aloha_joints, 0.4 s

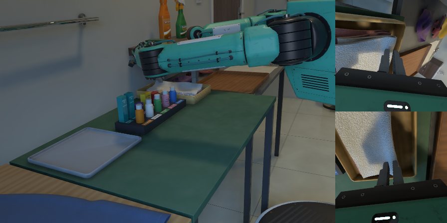R joints 90 4 -94 68 -84 83 -141, 649 83 821, -4 8 -100, 41 -91 -9, 9. L joints 80 33 -84 62 113 -54 42, 807 164 819, 28 -62 -73, 30 -67 68, 8. Torso joints 495. Base. Camera -415 1023 1173, 76 -55 -33, -60 -80 -6
[1.401, 0.577, -1.465, 1.082, 1.968, -0.947, 0.737, 0.08, 1.578, 0.069, -1.647, 1.182, -1.467, 1.442, -2.462, 0.08, 0.495, 0.000, 0.000, 0.000]

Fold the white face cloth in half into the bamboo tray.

[1.374, 0.558, -1.463, 1.070, 1.953, -0.919, 0.729, 0.06, 1.550, 0.073, -1.665, 1.179, -1.492, 1.412, -2.464, 0.07, 0.495, 0.000, 0.000, 0.000]
